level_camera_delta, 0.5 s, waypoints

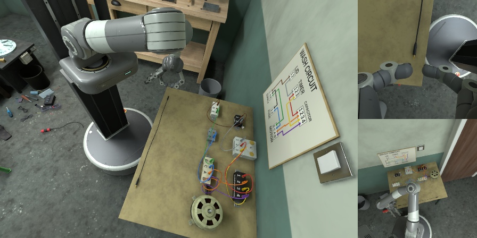R 17 693 662, -10 93 -37, -99 -5 14, 14, tips 0 -20 157, 30 125 157, 0 18 160, -30 125 157. Base. Camera 760, 9 84 54, 99 -11 0

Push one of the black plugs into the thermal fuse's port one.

R493542457522501503499t500500500i500500500m500500500r500500500 B500500501
